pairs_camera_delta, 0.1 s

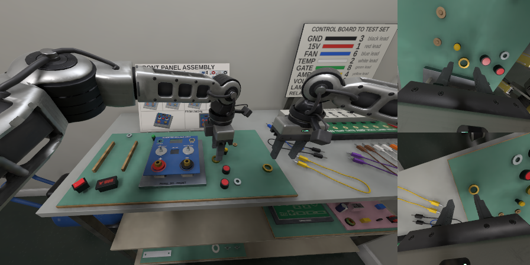R 259 67 405, 0 80 60, -100 1 0, 46. L 62 62 447, 0 80 60, 12 60 -79, 47. Base. Camera 377, 0 -80 -60

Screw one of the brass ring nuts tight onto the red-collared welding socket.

R: position x=+0 y=+0 z=+0 | L: position x=+0 y=+19 z=+14
